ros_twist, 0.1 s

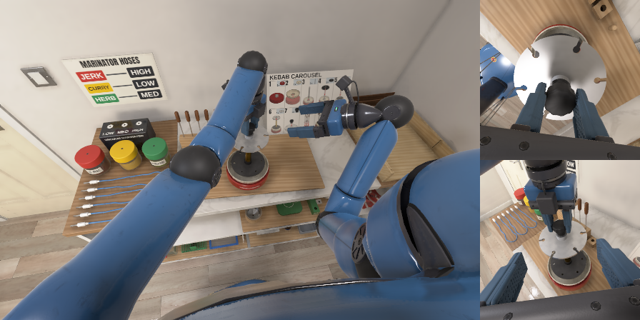R 476 -331 1277, 62 61 -49, 70 -71 0, 94. L 583 -222 1182, 0 0 -100, 47 -89 0, 37. Base. Camera 100 -24 1709, 56 -19 -81, -32 -95 0

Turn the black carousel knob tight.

right_twist: {linear: {x: 0.000, y: 0.000, z: 0.000}, angular: {x: 0.00, y: 0.00, z: 0.00}}
right_gripper: {position: 0.094}
left_twist: {linear: {x: 0.002, y: -0.005, z: 0.000}, angular: {x: 0.00, y: -0.02, z: -2.09}}
left_gripper: {position: 0.027}
cmd_vel: {linear: {x: 0.000, y: 0.000}, angular: {z: 0.00}}
